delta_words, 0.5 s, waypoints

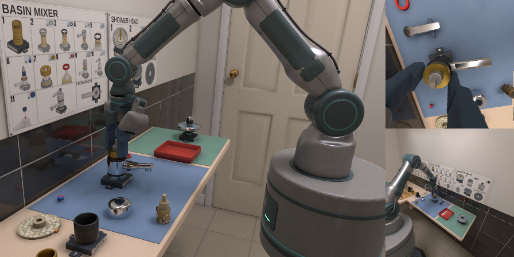R -189 364 882, 0 100 1, 71 1 -71, 51. Base. Camera 472, 2 30 95, 100 -7 0

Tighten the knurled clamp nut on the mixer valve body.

R left 26 down 1 near 6 tipnear 1 cw 61 close 5 B500500500
